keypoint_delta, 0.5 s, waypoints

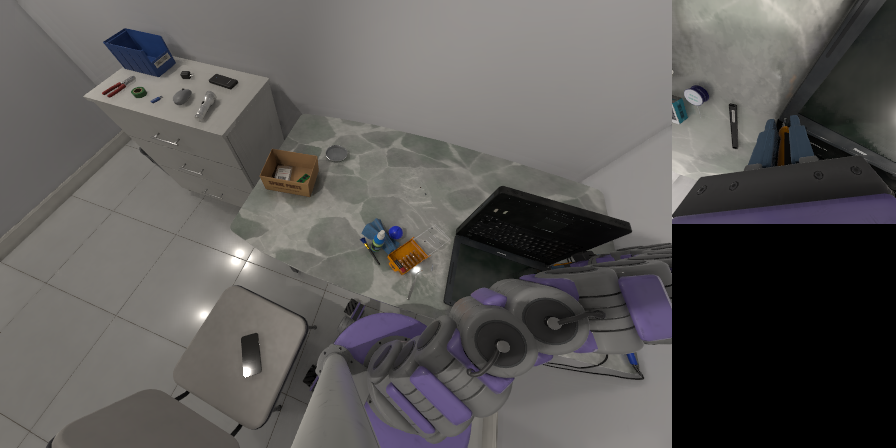R 756 738 203, 9 97 23, -95 15 -28, 19. Base. Camera 796, 0 89 45, 100 0 0

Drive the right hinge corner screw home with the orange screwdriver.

R495508507478509472518496514 B500500500
